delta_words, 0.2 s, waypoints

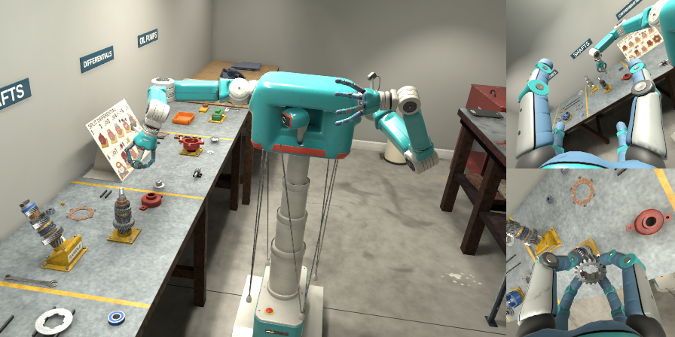R -383 695 1441, -37 93 -8, 93 37 7, 36, tips 0 -25 121, 24 0 121, 0 25 121, -25 0 121. L 299 391 1341, -98 14 15, 13 -12 98, 126, tips 0 73 123, 73 0 123, 0 -73 123, -73 0 123. Base. Camera 957, 3 43 90, 100 -6 0

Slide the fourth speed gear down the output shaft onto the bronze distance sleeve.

R near 1 close 15t500530481i459500469m500459469r542500467 L near 1 B541500500
